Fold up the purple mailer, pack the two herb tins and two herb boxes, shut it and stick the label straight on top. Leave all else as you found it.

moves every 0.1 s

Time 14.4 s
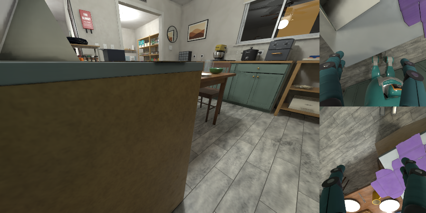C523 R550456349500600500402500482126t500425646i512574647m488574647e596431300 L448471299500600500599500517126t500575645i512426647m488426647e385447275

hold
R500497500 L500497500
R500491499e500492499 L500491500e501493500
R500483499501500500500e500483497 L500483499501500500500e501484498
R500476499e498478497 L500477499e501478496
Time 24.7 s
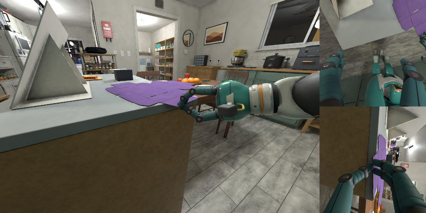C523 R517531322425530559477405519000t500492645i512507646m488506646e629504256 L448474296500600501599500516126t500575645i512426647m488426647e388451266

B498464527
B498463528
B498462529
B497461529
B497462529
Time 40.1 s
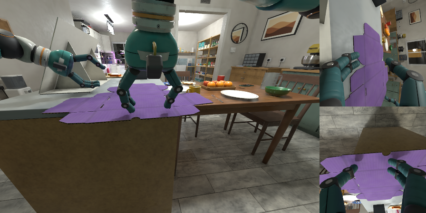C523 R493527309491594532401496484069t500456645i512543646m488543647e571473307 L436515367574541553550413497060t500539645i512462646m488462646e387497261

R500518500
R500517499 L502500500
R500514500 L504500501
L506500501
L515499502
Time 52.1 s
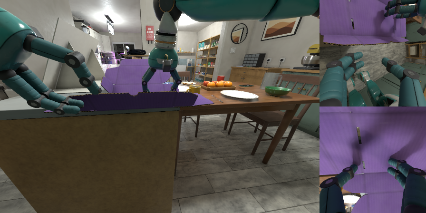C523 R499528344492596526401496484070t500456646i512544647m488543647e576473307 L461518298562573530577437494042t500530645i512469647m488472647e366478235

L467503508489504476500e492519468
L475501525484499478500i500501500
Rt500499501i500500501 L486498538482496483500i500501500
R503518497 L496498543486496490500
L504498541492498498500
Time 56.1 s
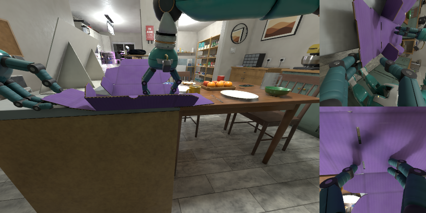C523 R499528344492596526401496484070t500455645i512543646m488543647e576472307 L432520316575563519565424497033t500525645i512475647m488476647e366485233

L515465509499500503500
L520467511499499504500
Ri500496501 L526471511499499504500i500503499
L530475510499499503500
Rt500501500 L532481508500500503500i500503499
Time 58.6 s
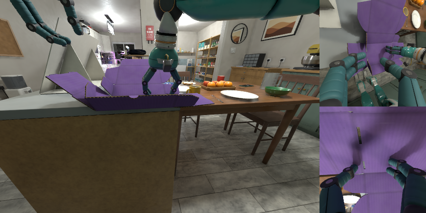C523 R499528344492596525401496484065t500458646i512543647m488538647e576472307 L445487331538585536592460496032t500525645i512476646m488476646e377464256

R506487496t500512500i500488500m500494500 L554525516504490529500
R511478497498499504500t500505500i500494500m500495500 L553526514504490529500
R519481498492496515500t500504500i500495500 L547531512505491527500
R527489501487494524500t500509498i500493499m500493499 L537540510504493521500
R530490503486494528500t500502500i500498500m500498500 L521549506502496512500
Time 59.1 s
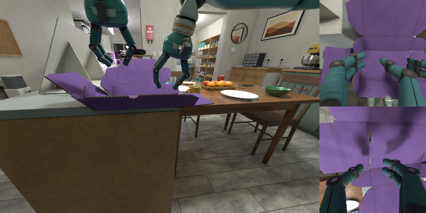C523 R506520342477596516404481481043t500470646i512531647m488529647e591472302 L468501338491589546599506510032t500525645i512476646m488476646e409461281

R529490503487494528500i500498500 L507554502
R527491502487493528500 L500556499
R523493502489494524500 L499550499
R513497502494497513500 L500533500
L500517500
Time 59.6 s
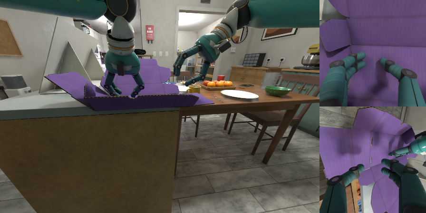C523 R519514343434575492427434481039t500471646i512528646m488528647e607480292 L471528339484587547599512512031t500524645i512476646m488476646e411473283

L498513498
Lt500503502m500501501
Lm500499501
Lt500500501i500502500m500501501
Lt500496500i500505499m500505500
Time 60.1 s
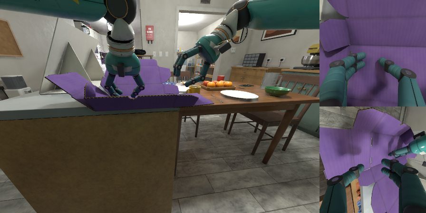C523 R519514343434574491428433481039t500471646i512528646m488528647e606480292 L472528340484586548599511512030t500522644i512477646m488475646e411474283

Lt500496499
R499501502 Lt500497499i500503499
Lt500499500i500499500m500504500
Lt500501501m500502501
R499500501 Lt500502502i500498501
Lt500503502i500498501m500501501
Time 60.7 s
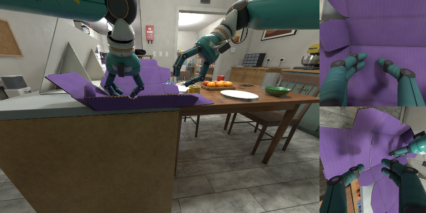C523 R519514343434574491428433481039t500471646i512528646m488528647e606480292 L471528340484586548599512512025t500520644i512479646m488476646e411474283

R500501503
R503504522508496502500e494501504 L498514499t500504501
R505507546517492506500e486508508 L498515499i500499500
R503517550518492507500e480516510 L498516499
R498527541515494505500e479519509 Li500499500m500501501
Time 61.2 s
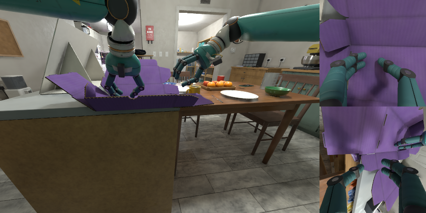C523 R520519360428570500436434460039t500471646i512528646m488528647e600484296 L471528340484586548599512512026t500520643i512478647m488475645e411474283

R486522523510497502500 Lt500504502
R474511506
R478498490506498500500 Lt500504502m500502501
R491490479511497500500
R496484474513498501500
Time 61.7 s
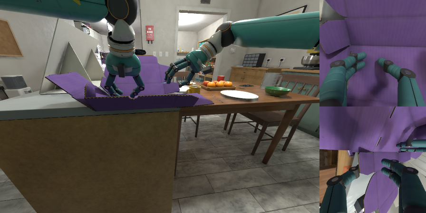C523 R512521359428569507439440448040t500471646i512528646m488528647e599488296 L472528340484586548599512512026t500520643i512477647m488475645e412474283

R491481475512500502500
R483484481510503501500
R476489488507507500500
R473494496501512500500t500502499e494490507
R472499503496516502500
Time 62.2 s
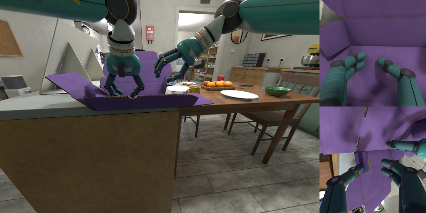C523 R501514350430566526432447449041t500470646i512528646m488528647e605483293 L472528340484586548599512512026t500519643i512477647m488475645e411474283

R473504507496515502500t500502499
R476509509497513501500
R484508507498508501500t500502500
R494504503498503500500
R503491493492502500500
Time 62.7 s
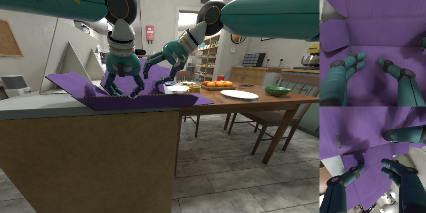C523 R493516352434567533425444464039t500472645i512528646m488528647e597485298 L472528340484586548599512512026t500520643i512477647m488475645e411474283

R508478481484503501500
R517478477476505503500
R525488477470506505500t500499500
R531494479467507506500
R531496479467507506500e520496486
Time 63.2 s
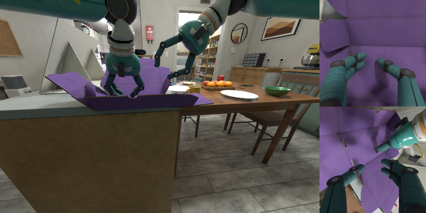C523 R505507338430571506429430505039t500471645i512528646m488528647e605480294 L471528340484586548599512512026t500520643i512477647m488475645e411474283

R531498474468509506500
R531501468469511507500
R530508461471513507500
R527513458475515506500
R518526466478515506500e529498466
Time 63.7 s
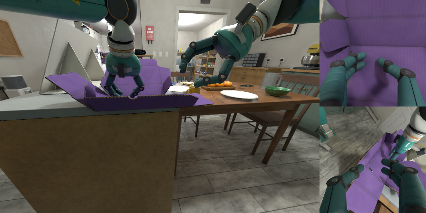C523 R520510318420560489446438557039t500471645i512528646m488528647e622478278 L471528340484586548599512512026t500520643i512477647m488475645e411474283

R507540481480513507500e516510478
R499533505486508505500e499519498
R494512528
R490500537500499500500
R488496536503498500500
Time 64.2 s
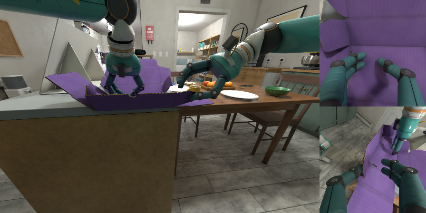C523 R518520326416553488455445570040t500470645i512528646m488528647e620486278 L472528340484586548599512512026t500520643i512477647m488475645e411474283

R482495532504498498500
R475495527505498497500
R471494516505498496500
R470495505504498496500
R472497494503499496500t500502500
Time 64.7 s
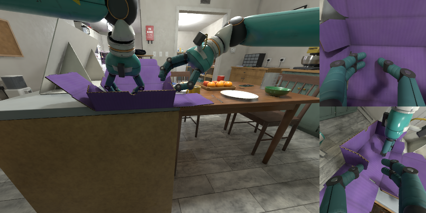C523 R504517334420559488448442563041t500470645i512528646m488528647e607487290 L472528340484586548599512512026t500520643i512477647m488475645e412474283

R475500485502500496500e493491508
R482501480501500497500
R489500480
R497494499500500502500
R505487523501499504500
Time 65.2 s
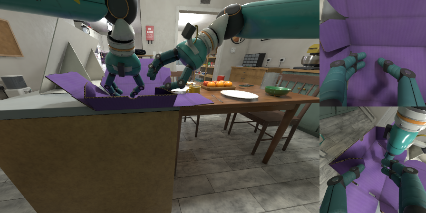C523 R498515327421561489447442562039t500472645i512528646m488528647e606484292 L472528340484586548599512512026t500520643i512477647m488475645e411474283

R518483530500499506500
R532482524496501507500t500499500
R546494521487507507500
R554510523478513506500e518505484
R540524525471511504500e500510497
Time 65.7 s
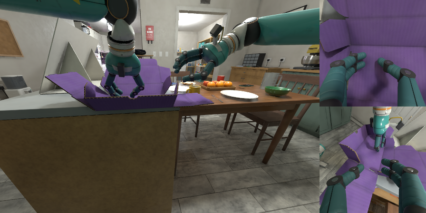C523 R520511342413548487463453580039t500471645i512528646m488528647e611486287 L471528340484586548599512512026t500520643i512477647m488475645e411474283

R519531525468505502500
R505532522470501502500
R502527519475501501500
R503525517478501500500
R502519513483500500500
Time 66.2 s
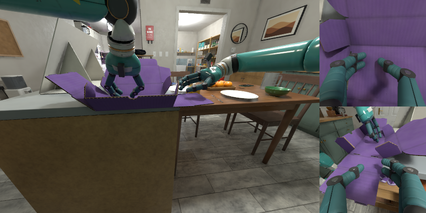C523 R524525352411534469466496594039t500471645i512528646m488528647e593494297 L471528340484586548599512512026t500520643i512477647m488475645e411474283

R500510507492500500500
hold
hold
hold
hold
hold
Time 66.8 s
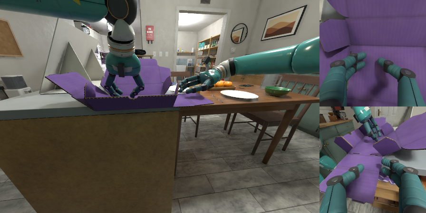C523 R524526352411533468466500594039t500471645i512528646m488528647e588495299 L472528340484586548599512512026t500520643i512477647m488475645e411474283

R500503502
hold
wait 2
Rt500497501i500503501m500503501
Rt500479502i500521502m500521502
Rt500454497i500542498m500542498
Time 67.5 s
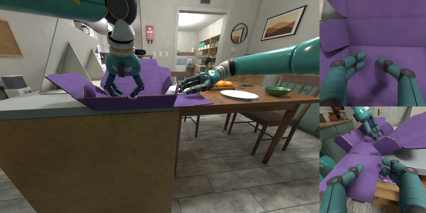C523 R524527353411533468466500594049t500466647i512532648m488532648e588495299 L472528340484586548599512512026t500520643i512477647m488475645e411474283

Rt500440485i500561487m500561487
Rt500448480i500555482m500555482
Rt500468483i500537483m500537483
Rt500484489i500518488m500517488
Rt500493494
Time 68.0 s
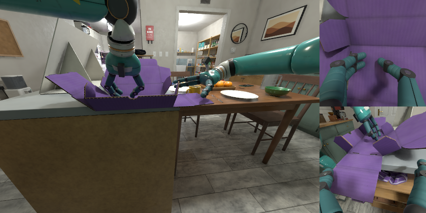C523 R524527353411533468466500594126t500403631i512600631m488600631e588495299 L472528340484586548599512512026t500520643i512477647m488475645e411474283

Rt500495495
R499502500499501500500t500498497i500501499
R495503492500504499500
R489503485500505498500t500499499m500503498e530510482
R477500487500502500500e510510491
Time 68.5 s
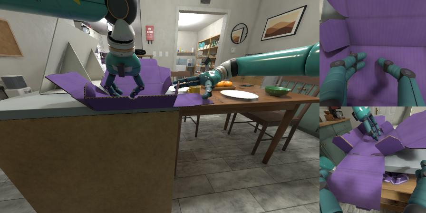C523 R521528349410534472470500595126t500399626i512603628m488600630e595497295 L471528340484586548599512512026t500520643i512477647m488475645e411474283

R467499493500498502500e489507504
R466498495499495502500e483504507
R474499493498496502500e487504505
R486497492499499504500
R494498490499501504500
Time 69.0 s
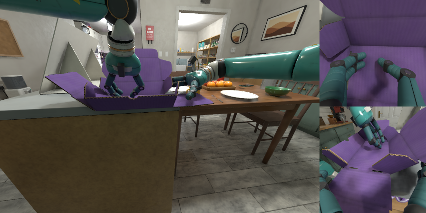C523 R507526344410530467466500594126t500398625i512603628m488602628e591500296 L472528340484586548599512512026t500520643i512477647m488475645e411474283

R498500485499503502500
R499499482500504501500
R501500482i500499501
R499501486500502500500
R491502492500510500500i500498502
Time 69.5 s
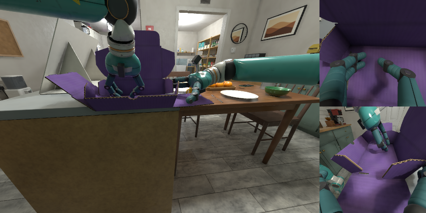C523 R507525335408528473472500596126t500398625i512604627m488602628e601503289 L471528340484586548599512512026t500520643i512477647m488475645e411474283

R485503498500516500500i500497502
R489502500499511500500i500496503
Ri500496503
Ri500497502
R498502500500499500500
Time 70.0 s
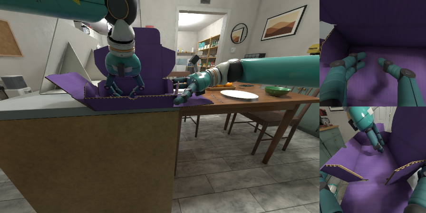C523 R503525335405527488488500599126t500398625i512602629m488602628e606504285 L471528340484586548599512512026t500520643i512477647m488475645e411474283

Rt500505505i500499501m500494504 Lt500502501i500502499m500503501
R499501500t500512511i500501500m500487509 Lt500498501i500505499m500505501
Rt500512510m500487508 Lt500495499i500507498m500508499
Rt500503502m500488507
Rt500505503i500492506m500499501 Lt500497499i500503499
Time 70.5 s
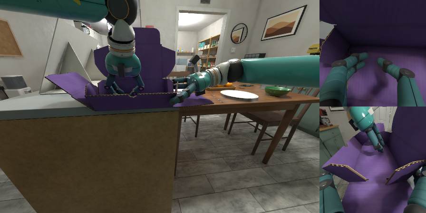C523 R503525335405527488487500599126t500408634i512605627m488593635e606504284 L471528340483586548598512512020t500517643i512483645m488476644e411474283

Rt500515508i500484512m500491506 L499515498t500501501i500499501m500505501
Rt500530513i500478514m500481510 L500514498498500499500t500504502i500497501m500503502
Rt500530512i500479514m500477511 Lt500505502i500496501m500502502
Rt500526509i500477512m500473510 Lt500506502
R498502500t500524507i500476509m500469510 Li500497501
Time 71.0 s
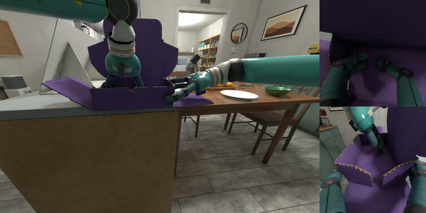C523 R503525335405527489488500599126t500431645i512587640m488583640e606504284 L471528340482586547598513512020t500516642i512480646m488476644e412474283

R498502501t500524506i500479507m500468510 Lt500507503m500502502
R498502501i500485505m500470509 Lm500501502
R499502501t500520504i500491503m500472508
R499502502t500513503i500497501m500483506 Li500499500
R499502503t500505501i500503499m500488505e499497503
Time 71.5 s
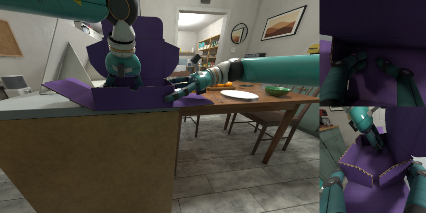C523 R504525336405527488487500599126t500431647i512578642m488578642e606504285 L471528340483586547598513512021t500516643i512479646m488477644e412474283

R499502504t500499500i500507497m500492504 Lt500507503
R499501505t500496499i500509496m500494503
R499501505t500495498i500502499m500498501
R499501504t500496499i500501500m500499501
R499500503t500498499i500498501m500501500
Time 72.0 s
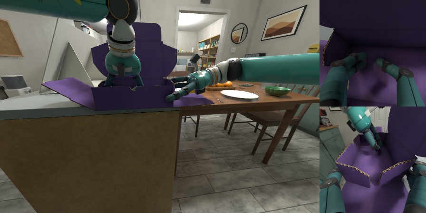C523 R504525337405528488487500599126t500423644i512585639m488579642e606502286 L471528340483586547598513512021t500516643i512478646m488477644e412474283

R499500503t500498499i500499500m500502499 L499513498
R500500503i500498501m500501500 L499507498
Rt500503501i500494503m500498501 L500496498t500507502
R500500501t500508504i500490505m500494503 L501476494
R500500499t500516506i500484507m500488505 L499456491500500498500
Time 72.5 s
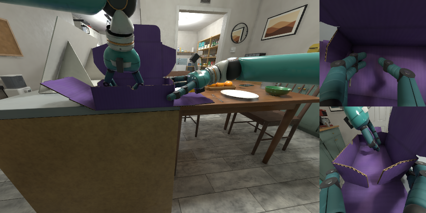C523 R504524338405527487487500599126t500421643i512585639m488579643e605502286 L471523338483587546599513512027t500522645i512478646m488477646e411471283

Rt500519506i500482507m500486505 L489451490499502492500t500502500i500499500
Rt500515505i500487506 L480459491498505487500
R499502500t500514504i500486506m500483506 L484478495499504490500
Rt500511503i500493505m500487506 L494495498499501496500
Rt500508503i500497503m500490505
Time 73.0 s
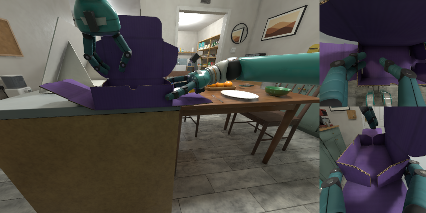C523 R504524338405527487487500599126t500427645i512575645m488575645e605502286 L466506334498589545600499507029t500524645i512477647m488477646e399464276

Rt500506502i500500501m500492504 L501501501
Rt500505502i500501500m500493503
R500500500500500500500t500504501i500501499m500495502 L498499500500500499500
R500500499t500503501i500501499m500496501 L486493497499503491500
R500500498 L469486494498507480500
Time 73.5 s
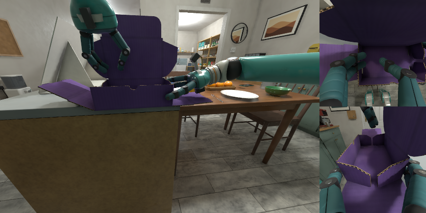C523 R503524337405527487487499599126t500426645i512579644m488577645e605502286 L463505334504590544600493505029t500524645i512477647m488477646e395464274

Rm500497501 L458482492497509474500
Rt500503501 L456481492497510473500
L456482494497510473500
Ri500500501 L452485494498510473500
L448496493499507480500
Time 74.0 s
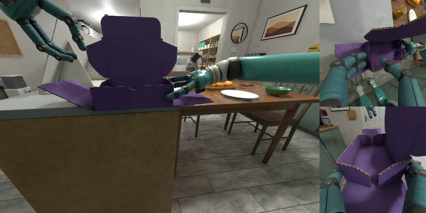C523 R504524337405527487487500599126t500425644i512581643m488578645e606502286 L440494330554577535583446490029t500524645i512477647m488477646e371470248

Rm500497502 L446510493500504488500
L452525493500503494500
Ri500497501 L460536494
L471542496
L480545497
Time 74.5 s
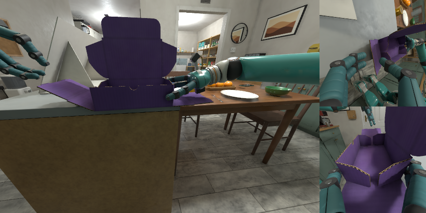C523 R504524337405527487487500599126t500425644i512581643m488579645e606502286 L416508327564570532576436487029t500524645i512477647m488477646e366476235

Rm500496501 L490533498
L497513500
hold
hold
Rt500503502
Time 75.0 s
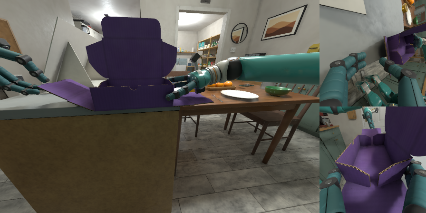C523 R504524337405527487487500599126t500425644i512581643m488578644e606502286 L414516327564570532576437487029t500524645i512477647m488477646e366480234

hold
R500500499 L500500499
R501499498
hold
hold
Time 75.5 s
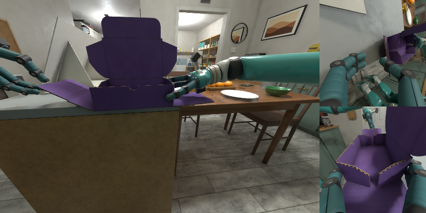C523 R504524337405527487487500599126t500424645i512581643m488578644e606502285 L414516327564570532576437487029t500524645i512477647m488477646e365480233

L500500500
hold
L501504500
R499501500 L504513499
R498501500 L508519499
L513515501
L519502503
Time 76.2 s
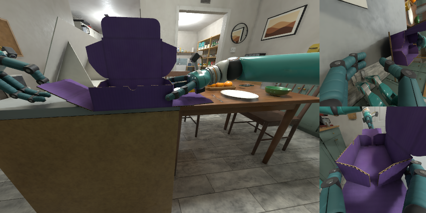C523 R503524337405527487487500599126t500424645i512581643m488578644e606502285 L417522327564570532576437487029t500524645i512477647m488477646e366483234

L524481503
L528468504
L533472504e504487514
L530482504
L516491503t500501501
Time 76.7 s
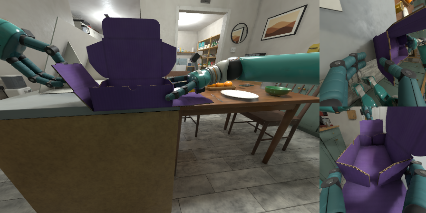C523 R503524337405527487487500599126t500424644i512582642m488578644e606502285 L433510328564570532576437487029t500524645i512477647m488477646e368478240

hold
hold
hold
Rt500505502i500497502m500494503 L509497501
Rt500511503i500492503m500488504 L517494502
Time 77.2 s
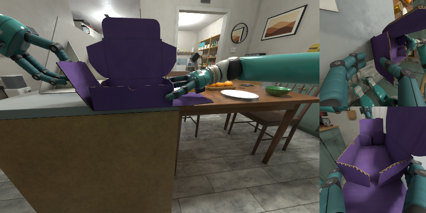C523 R503524337405527487487500599126t500424644i512582642m488578644e606502285 L435509329564570532576437487030t500524646i512477647m488477646e369478241

Rt500519505i500486505m500482506 L517495502
Rt500524506i500482507m500477507 L515496502
Rt500523505m500476507 L514497502
Rt500516504i500492503m500482506 L514498502500499500500
Rt500511503i500496502m500486505 L514498502500499502500
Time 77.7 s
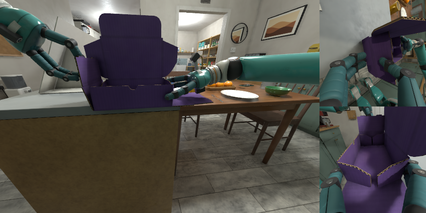C523 R503524337405527487487500599126t500428646i512576645m488575646e606502285 L444507330564570532576437487029t500523646i512477647m488477646e371478246

Rt500508502i500498500m500488504 L515499502500499504500
Rt500506502i500499500m500491503 L517500502499498504500
Rt500505502i500501500m500493503 L519502502499498504500
Rt500504502i500501500m500495502 L520506502499498507500t500502500
Rt500503502i500501500m500496502 L519510502499497510500
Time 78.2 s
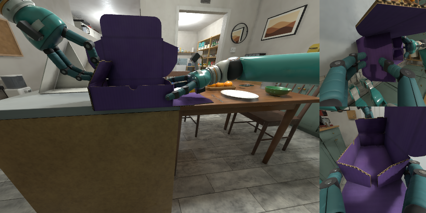C523 R504524337405527488487500599126t500426645i512579644m488577645e606502285 L453508331556576533582444491028t500522645i512477647m488477646e375476253

Rt500503501m500496502 L513511501498495514500t500504501
L508512499497493518500
Rt500503501i500501500m500497502 L505512499497493521500t500504501
L503513499497492523500t500503501
Rt500502501m500496501 L502514499497492522500
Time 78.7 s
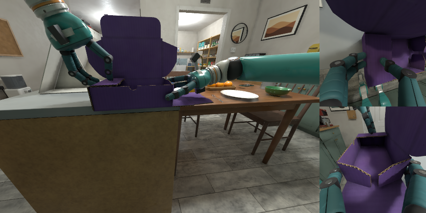C523 R503524337405527488487499599126t500426645i512581643m488579645e606502285 L457514331523591534597475503031t500525645i512477647m488477646e384471265

L502517499497493520500
Rm500496501 L501524500498495516500
L500527501498496511500t500499500
L498519500499498506500
Rt500506502i500495502m500491504
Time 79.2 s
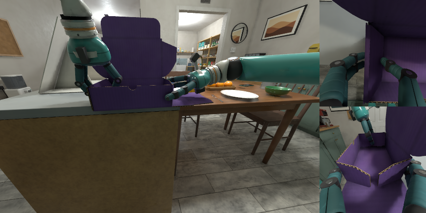C523 R503524336405527487487500599126t500425645i512582643m488578644e606502285 L457524331497595532599499512032t500527646i512477647m488477646e394472273

Rt500511503i500491503m500486505 L499502500t500498500
Rt500517505i500486505m500481507
Rt500522505i500484505m500477507 Lt500499500i500504500m500503501
Rt500529505i500481506m500470507 L499500500500500498500i500505500m500504500
Rt500523505i500486504m500476506 L498499500500501497500m500504500
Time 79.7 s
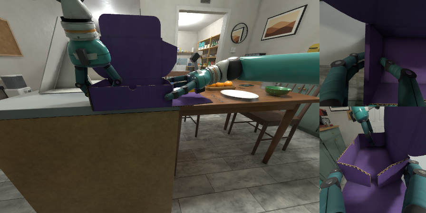C523 R503524337405527488487499599126t500428645i512575645m488575646e606502285 L457525331498594533599498512030t500526646i512479647m488479647e393472273

Rt500515504i500493503m500482506 L497499499500501497500i500499500m500505500
Rt500510503i500497502m500486505 L497499499500501498500i500499500m500505500
Rt500508503i500500501m500489504 L497499500500501498500m500505500
Rt500506502m500491503 L498499500501501498500t500491497i500505498m500504498
Rt500507503m500490504 L498499500t500478492i500515495m500512495
